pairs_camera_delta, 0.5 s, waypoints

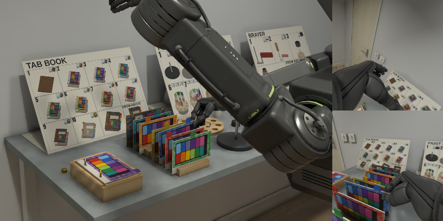R 88 37 1430, -57 82 -3, -62 -41 67, 0, tips 14 36 103, 18 44 106, 4 44 104, -11 39 102, -23 41 92. L -87 -285 1196, -17 20 96, 98 -2 18, 81, tips 13 10 103, 18 -89 104, 3 -90 105, -11 -90 102, -24 -88 86. Base. Camera 643, 4 -94 -35

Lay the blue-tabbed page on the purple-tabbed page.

R: position x=-17 y=-95 z=-48 rotation rx=-1.9 ry=+1.5 rz=+0.7 grip=+1 thumb thumb_x=+4 thumb_y=+31 thumb_z=-20 index index_x=-3 index_y=-22 index_z=-12 middle middle_x=+0 middle_y=-8 middle_z=-5 ring ring_x=+0 ring_y=+0 ring_z=+0 little little_x=+0 little_y=+0 little_z=+0 | L: position x=+1 y=+0 z=+0 rotation rx=+0.1 ry=+0.0 rz=+0.0 | base forward=+0 left=+0 turn_left=+0.0
